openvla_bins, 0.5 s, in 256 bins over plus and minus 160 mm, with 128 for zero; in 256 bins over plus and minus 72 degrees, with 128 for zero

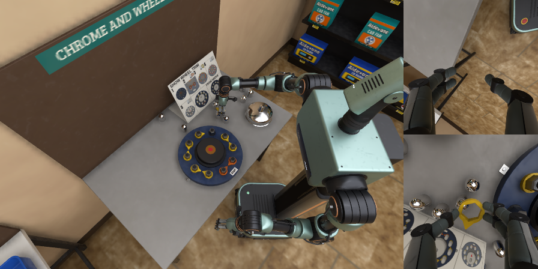R 128 -162 1447, 0 50 87, -12 86 -50, 42, tips 0 -29 145, 12 29 147, -12 30 147. L 111 441 1051, -35 47 81, 90 40 16, 52, tips 0 35 146, 12 -34 146, -12 -34 146. Base. Camera 1292, 0 -50 -87

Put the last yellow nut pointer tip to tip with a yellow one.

89 195 90 128 101 81 55 128 128 128 128 128 128 128 128 128 128 128 128 128 128 128 107 128 128 128 128 128 128 128 128 128 128 128 128
